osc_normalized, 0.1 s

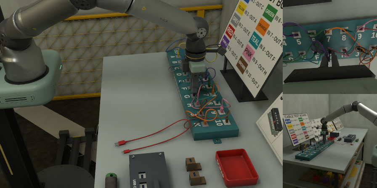R 656 -144 66, 0 0 -100, 0 -100 0, 10. Camera 432 -1041 656, 3 83 -55, 100 -7 -5

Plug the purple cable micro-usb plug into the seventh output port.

[0.000, 0.000, 0.000, 0.000, 0.000, 0.000, 0.87]
